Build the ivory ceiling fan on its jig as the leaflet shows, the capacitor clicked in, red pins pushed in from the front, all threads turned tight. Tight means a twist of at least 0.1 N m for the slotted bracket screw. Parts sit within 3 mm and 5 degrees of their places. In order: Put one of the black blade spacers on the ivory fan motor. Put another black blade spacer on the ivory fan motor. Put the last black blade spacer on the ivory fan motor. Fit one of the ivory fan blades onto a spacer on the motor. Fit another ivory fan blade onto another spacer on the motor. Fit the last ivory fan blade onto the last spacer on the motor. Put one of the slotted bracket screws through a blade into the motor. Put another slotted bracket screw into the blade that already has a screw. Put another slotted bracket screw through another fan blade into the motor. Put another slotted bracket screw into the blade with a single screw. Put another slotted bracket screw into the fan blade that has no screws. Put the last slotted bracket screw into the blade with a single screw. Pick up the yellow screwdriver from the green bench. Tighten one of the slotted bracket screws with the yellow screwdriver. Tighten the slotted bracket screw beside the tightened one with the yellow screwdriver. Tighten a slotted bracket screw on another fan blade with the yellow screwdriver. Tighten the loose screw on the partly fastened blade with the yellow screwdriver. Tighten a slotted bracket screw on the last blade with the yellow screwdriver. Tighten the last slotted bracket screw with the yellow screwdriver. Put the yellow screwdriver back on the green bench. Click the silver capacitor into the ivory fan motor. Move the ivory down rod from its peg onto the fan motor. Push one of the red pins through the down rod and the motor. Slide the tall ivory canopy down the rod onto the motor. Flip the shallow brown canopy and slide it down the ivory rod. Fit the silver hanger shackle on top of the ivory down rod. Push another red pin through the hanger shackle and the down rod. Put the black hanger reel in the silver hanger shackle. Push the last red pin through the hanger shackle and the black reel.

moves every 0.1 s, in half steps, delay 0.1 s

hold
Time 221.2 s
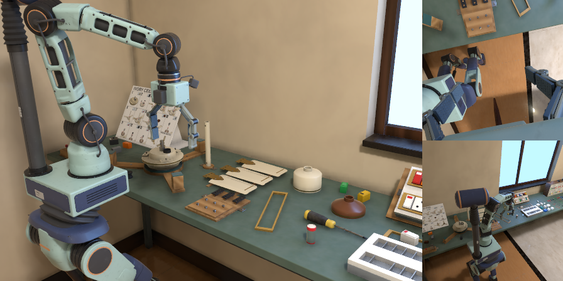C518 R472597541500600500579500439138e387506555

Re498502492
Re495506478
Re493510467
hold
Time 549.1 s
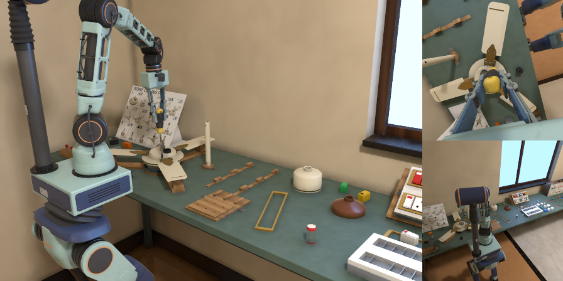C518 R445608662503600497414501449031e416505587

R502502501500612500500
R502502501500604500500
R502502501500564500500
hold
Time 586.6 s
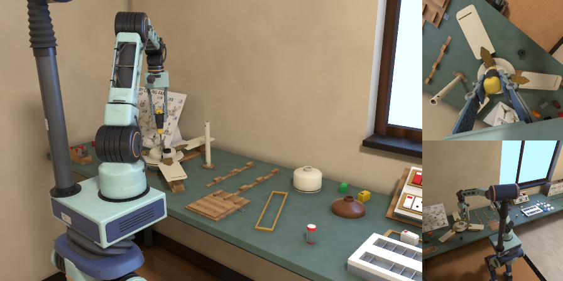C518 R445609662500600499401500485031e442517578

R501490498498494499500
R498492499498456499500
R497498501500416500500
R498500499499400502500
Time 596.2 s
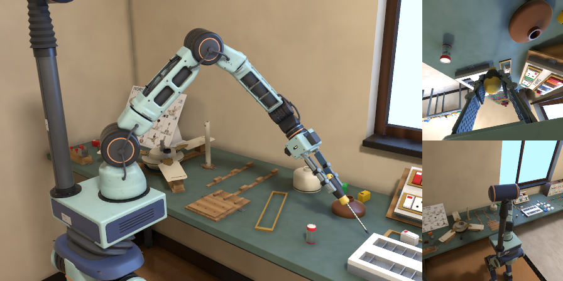C518 R592636549552572454567500574031e496529550

R502514501e509506497
R499528502502500501500e514512497
R494532506507500507500
R489526510515500514500
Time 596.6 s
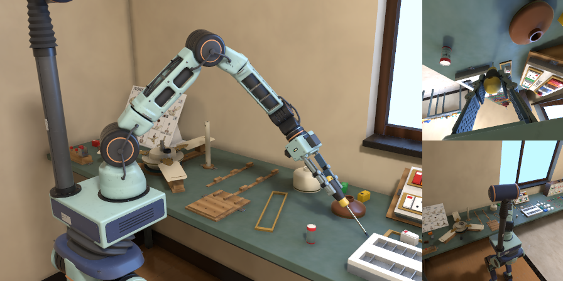C518 R592640550551573454567500574031e498531549

R485528512519500522500
R484534513521500526500
R487536513523500527500
R488538511526500526500
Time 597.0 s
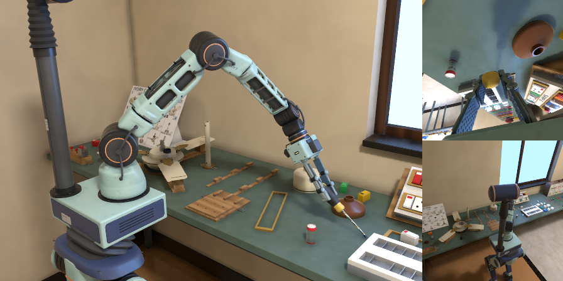C518 R589646553538586465567500574031e502533541

R489540510526500526500
R490540508524498525500
R493538507524500525500
R494538506524500525500
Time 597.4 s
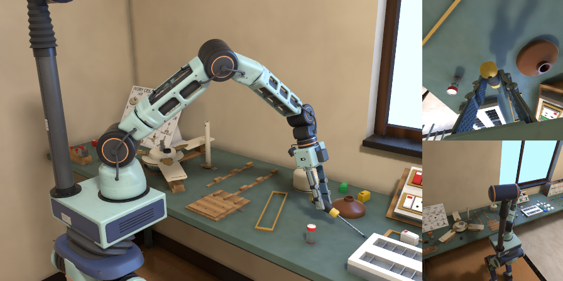C518 R587653554522595480567500574031e507538533

R498534503521500523500
R499528502518500519500
R499520502515500514500
R499514502510500511500
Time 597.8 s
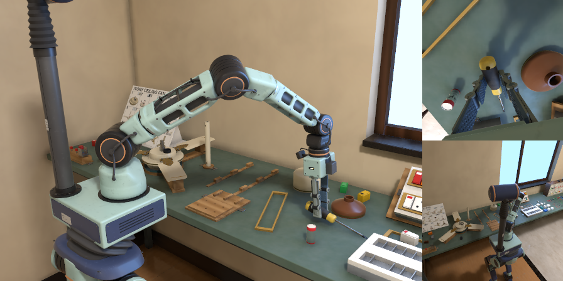C518 R586661555504600497567499574031e514550523

R500506500504500505500
hold
hold
hold
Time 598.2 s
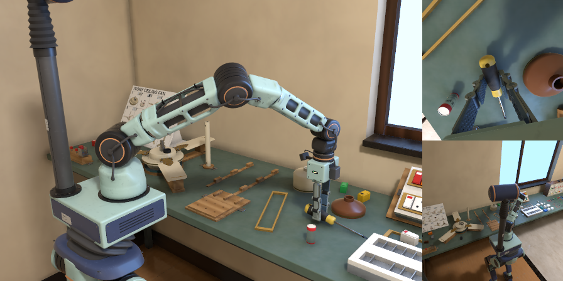C518 R586663555500600500567499574031e515552522

hold
R500504500
R500508500
R498510499
R498510499
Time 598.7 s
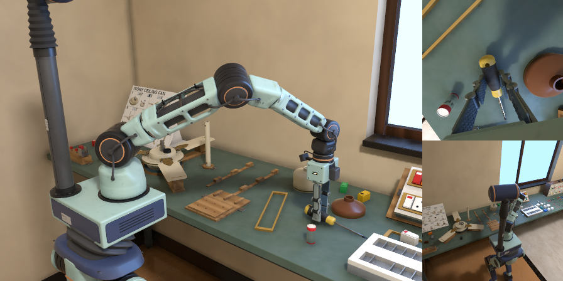C518 R586664555501600500567499575031e515552522

R500506500
hold
hold
hold
R500500500500500500515
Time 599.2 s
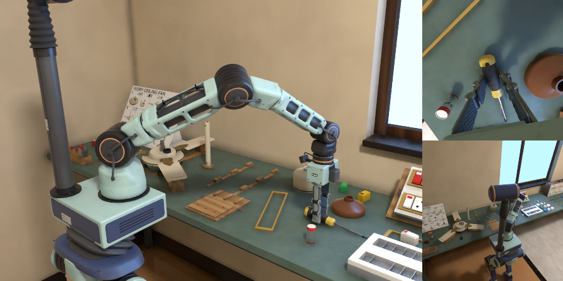C518 R586665555501600500567500574031e516553522

hold
hold
hold
R500488500
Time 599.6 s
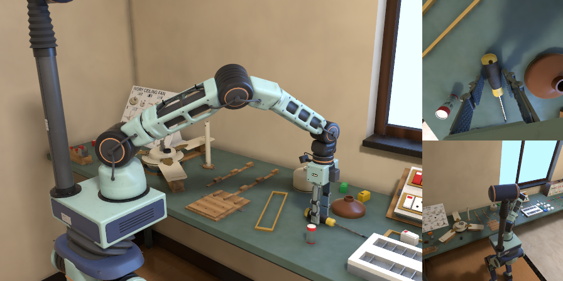C518 R586665555501600500567500574046e516553522

R500468500
R500452500
R498444499500502500500
R490446482502514501500
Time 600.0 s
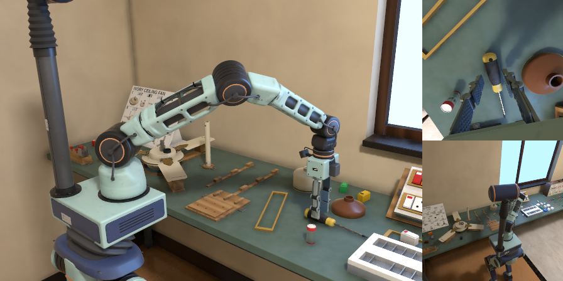C518 R586659555501600500567499574046e514550522

R474456452506532502500
R463468421504544501500e456450447
R457478405502548501500
R460484407499546502500
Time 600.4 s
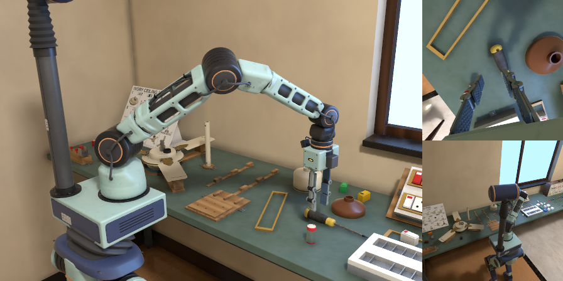C518 R580648543501600503584497555046e504537512

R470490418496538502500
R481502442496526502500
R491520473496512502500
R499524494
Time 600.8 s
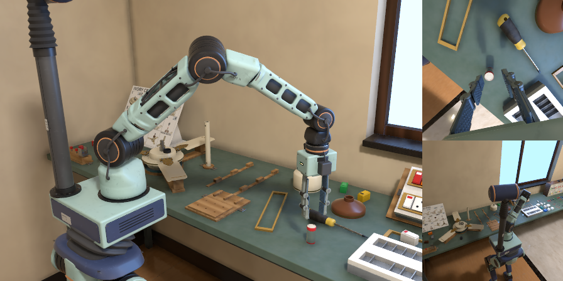C518 R574647527501600501595499532046e500534509

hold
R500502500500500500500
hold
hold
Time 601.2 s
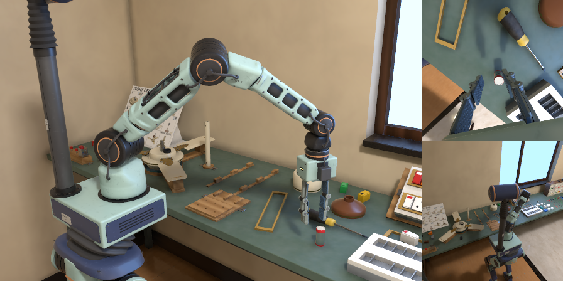C518 R574650528500600500595500532046e501534509

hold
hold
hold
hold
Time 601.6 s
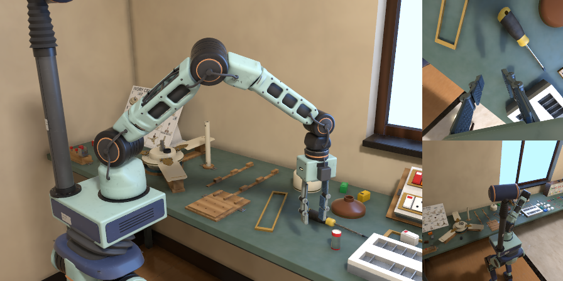C518 R574650528500600500595500532046e500534509

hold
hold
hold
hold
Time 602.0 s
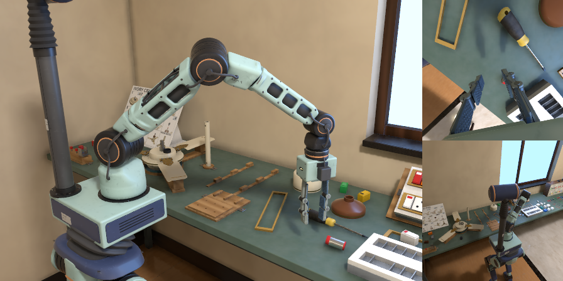C518 R574650528500600500595500532046e500534509

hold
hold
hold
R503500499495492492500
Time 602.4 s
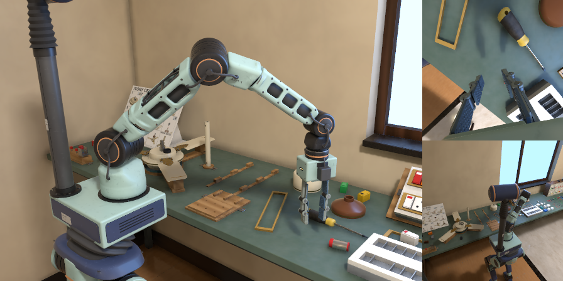C518 R574650528500600500595500532046e500534509

R505500496488480485500
R510502495482470481500
R518504490478462479500
R528508487474458478500
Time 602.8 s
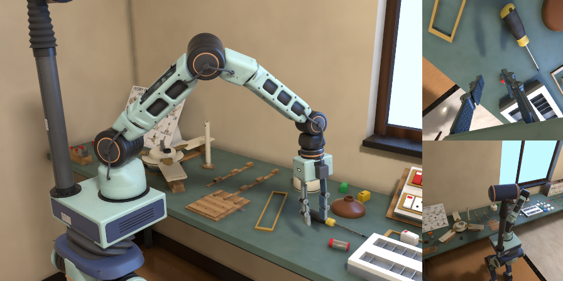C518 R576650527512599491587493548046e498530514

R534508481471456479500
R539508477472454481500
R540508471473454483500
R537508472475460484500
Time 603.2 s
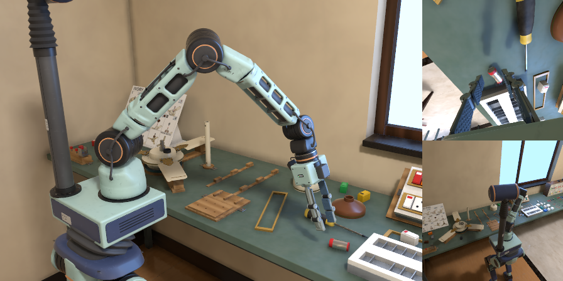C518 R584652522532592479565495576046e498529520

R530510476481468485500
R516516487491482492500
R504522493497496498500e511512505
R500516500
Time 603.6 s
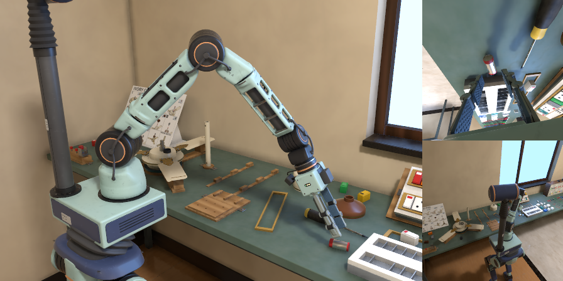C518 R589655518544587476548499588046e500530524

hold
R500500500
hold
R501502498
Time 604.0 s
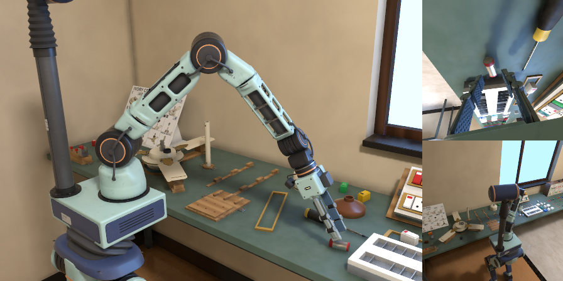C518 R589657518544586476549500587046e500531524

R498512499500498500500
R498524499
R500530500
R500530500500498500500
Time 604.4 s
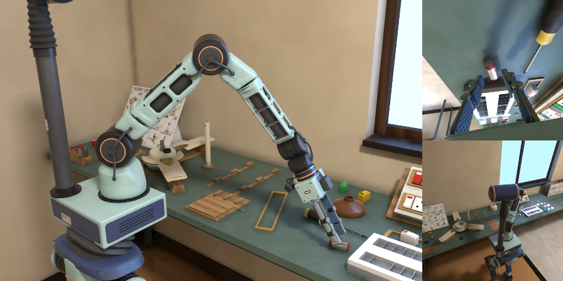C518 R589660518544586476548500588046e501532525

R499528502
R498522499
R500512500
hold
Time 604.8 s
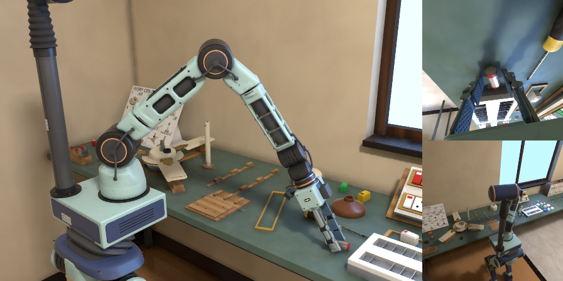C518 R589666518544586476547500588046e504535527

R500500500
R500500500500498500466
R500500500
R500500500500500500500
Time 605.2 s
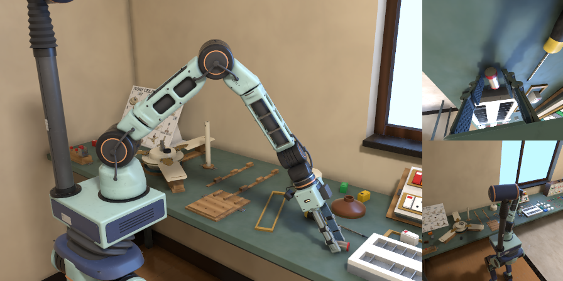C518 R589666518545586477547500589039e504535527

hold
R500500500
hold
hold
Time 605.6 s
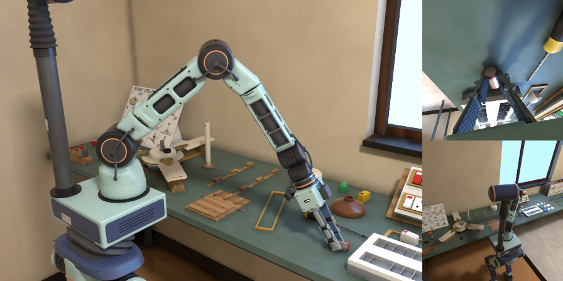C518 R589666518545586476547500588025e504535527

hold
R500496500
R500478500
R500458500
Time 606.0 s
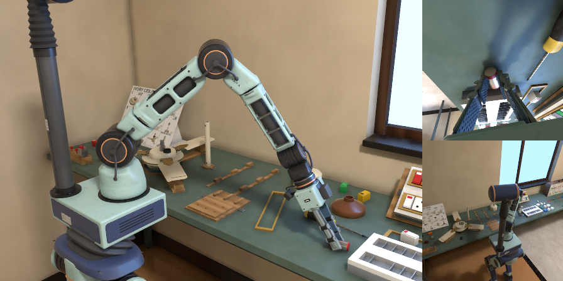C518 R589664518545586476547500588024e503534527

R498454499
R498462499
R502478501
hold
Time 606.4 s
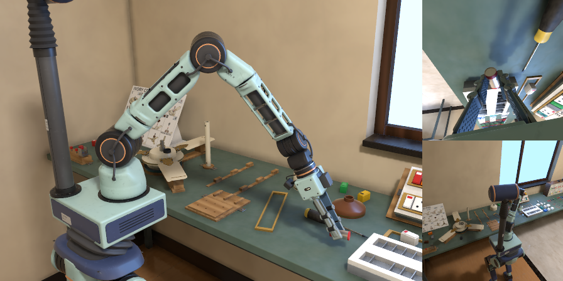C518 R588656517544586477547500588024e499530524

hold
hold
R482496520503500502500
R464492541506500506500
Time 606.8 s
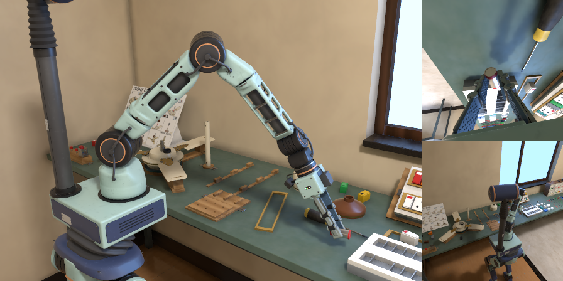C518 R587656519544587478547499588024e499529524

R446488560506500509500
R433490578508500513500
R423488588510500514500
R418486592512500515500
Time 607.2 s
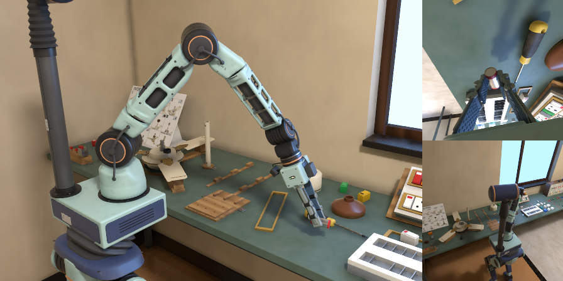C518 R573653535537591483547497588024e492523527

R417486594513502516500e474480500
R417488594512502518500
R418488592512500518500
R416488596513500516500
